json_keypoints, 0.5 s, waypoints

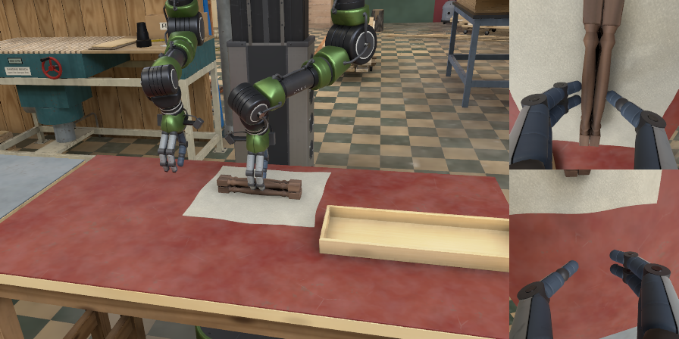R 242 -183 69, 19 0 -98, 98 1 19, 45, tips 0 -32 145, 12 31 147, -12 31 147. L 238 51 38, 2 0 -100, -100 -2 -2, 35, tips 0 26 145, 12 -26 146, -12 -26 146. Base. Camera 1288 367 559, -87 -27 -41, -28 96 -5
{"right": {"points": [218.8, -183.6, 186.7, 210.1, -183.7, 62.6, 274.2, -183.0, 75.4], "thumb": [0.0, -31.8, 145.0], "index": [11.5, 30.7, 146.7], "middle": [-11.5, 30.6, 146.5]}, "left": {"points": [235.1, 51.5, 157.6, 210.1, 51.0, 37.0, 265.0, 51.9, 38.1], "thumb": [0.0, 26.2, 145.1], "index": [11.5, -25.9, 146.1], "middle": [-11.5, -25.8, 146.1]}, "base": [0.0, 0.0, 0.000]}

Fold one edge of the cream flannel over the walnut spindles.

{"right": {"points": [209.6, -171.5, 171.3, 194.6, -166.3, 49.3, 245.7, -182.5, 54.2], "thumb": [0.0, -26.8, 145.0], "index": [11.5, 24.7, 146.6], "middle": [-11.5, 24.6, 146.5]}, "left": {"points": [217.0, 60.1, 188.3, 195.8, 58.2, 65.9, 260.2, 62.1, 71.8], "thumb": [0.0, 31.7, 145.2], "index": [11.5, -30.6, 146.1], "middle": [-11.5, -30.5, 146.2]}}
